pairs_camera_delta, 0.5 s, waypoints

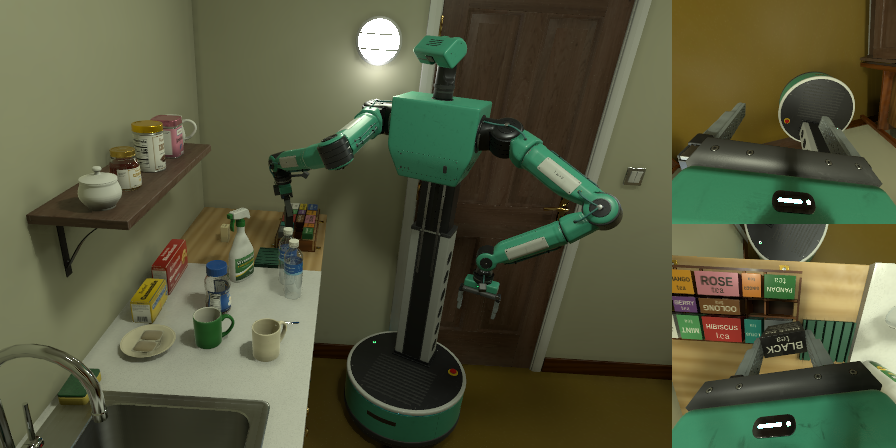R -193 -57 1909, 12 89 43, 20 41 -89, 59. L 499 305 1661, -6 91 41, -87 -24 42, 110. Base. Camera 1804, 6 -91 -41

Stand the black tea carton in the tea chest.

R: position x=+35 y=+38 z=+32 rotation rx=-0.6 ry=+11.5 rz=+5.1 grip=-8 | L: position x=+0 y=+0 z=+0 | base forward=+0 left=+0 turn_left=+0.0
